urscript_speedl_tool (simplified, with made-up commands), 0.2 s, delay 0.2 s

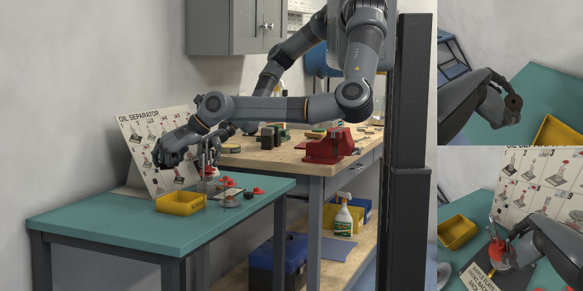R -32 407 1953, 2 79 -61, -98 12 13, 10, tips 17 28 124, 25 64 125, 6 44 65, -13 42 58. L -139 329 1579, -20 86 46, 86 -6 50, 21, tips 17 -21 123, 26 -72 125, 6 -45 63, -14 -43 56. Base. Camera 502, 0 17 98, 100 0 0

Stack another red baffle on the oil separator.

right: speedl(in_tool([-0.211, -0.032, -0.080, -0.19, 0.03, 0.18]), a=5)
right: rq_move(186)
right: set_thumb([0.000, 0.000, 0.000])
right: set_index([0.001, -0.007, 0.000])
right: set_middle([0.000, -0.006, 0.009])
right: set_ring([0.001, -0.005, 0.013])
left: speedl(in_tool([0.000, 0.000, 0.000, 0.00, 0.00, 0.00]), a=5)
left: rq_move(239)
left: set_thumb([0.000, 0.000, 0.000])
left: set_index([0.000, 0.000, 0.000])
left: set_middle([0.000, 0.000, 0.000])
left: set_ring([0.000, 0.000, 0.000])
set_base([0.000, 0.000, 0.00])
